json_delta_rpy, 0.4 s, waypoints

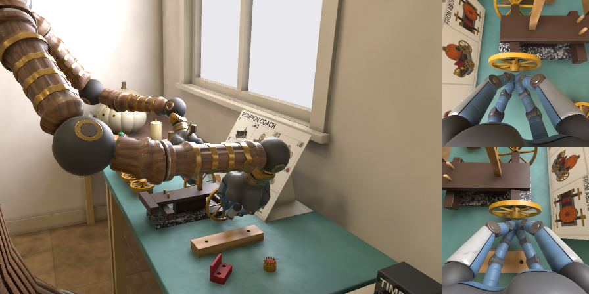R 631 -358 64, -5 63 -77, 75 -49 -45, 4, tips 0 -11 180, 12 0 180, 0 12 181, -12 0 181. L 612 -98 63, 5 -64 -77, -67 -59 45, 4, tips 0 12 180, 12 0 181, 0 -12 181, -12 0 181. Base. Camera 196 -1237 546, 39 87 -29, 91 -40 3

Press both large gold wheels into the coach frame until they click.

{"right": {"position": {"x": -1.1, "y": 12.5, "z": -0.4}, "rotation": {"roll": -1.2, "pitch": 0.1, "yaw": -0.2}, "grip": 0.00, "thumb": {"thumb_x": 0.0, "thumb_y": 7.3, "thumb_z": -3.7}, "index": {"index_x": -9.0, "index_y": 0.0, "index_z": -4.8}, "middle": {"middle_x": 0.0, "middle_y": -9.7, "middle_z": -4.6}, "ring": {"ring_x": 9.2, "ring_y": 0.1, "ring_z": -4.6}}, "left": {"position": {"x": 0.6, "y": -13.0, "z": 0.6}, "rotation": {"roll": 1.7, "pitch": 0.0, "yaw": 0.4}, "grip": 0.00, "thumb": {"thumb_x": 0.0, "thumb_y": -7.4, "thumb_z": -3.2}, "index": {"index_x": -10.1, "index_y": 0.0, "index_z": -4.8}, "middle": {"middle_x": 0.0, "middle_y": 9.2, "middle_z": -4.1}, "ring": {"ring_x": 10.7, "ring_y": -0.1, "ring_z": -5.3}}, "base": {"forward": -0.1, "left": -0.1, "turn_left": 0.0}}
